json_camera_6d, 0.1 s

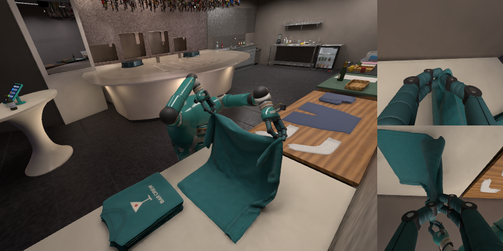R 143 -76 1008, 53 85 -1, 65 -40 64, 0, tips 0 -3 145, 12 4 147, -12 2 147. L 396 57 738, 20 90 -37, -91 3 -42, 0, tips 0 8 146, 12 -3 147, -12 -5 147. Base. Camera 788, -6 -87 -48
{"right": {"position": [0.143, -0.076, 1.008], "rotation": [-0.538, 0.353, 0.765, 0.653, -0.400, 0.643], "gripper": 0.000, "thumb": [0.000, -0.003, 0.145], "index": [0.012, 0.004, 0.147], "middle": [-0.012, 0.002, 0.147]}, "left": {"position": [0.396, 0.057, 0.738], "rotation": [0.371, -0.425, -0.825, -0.906, 0.029, -0.422], "gripper": 0.000, "thumb": [0.000, 0.008, 0.146], "index": [0.012, -0.003, 0.147], "middle": [-0.012, -0.005, 0.147]}, "base": [0.000, 0.000, 0.000]}

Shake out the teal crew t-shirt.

{"right": {"position": [0.142, -0.075, 1.007], "rotation": [-0.539, 0.351, 0.766, 0.653, -0.401, 0.643], "gripper": 0.000, "thumb": [0.000, 0.024, 0.128], "index": [0.012, -0.019, 0.134], "middle": [-0.012, -0.019, 0.134]}, "left": {"position": [0.394, 0.058, 0.737], "rotation": [0.371, -0.426, -0.825, -0.906, 0.028, -0.422], "gripper": 0.000, "thumb": [0.000, -0.020, 0.129], "index": [0.012, 0.020, 0.134], "middle": [-0.012, 0.016, 0.134]}, "base": [0.000, 0.000, 0.002]}
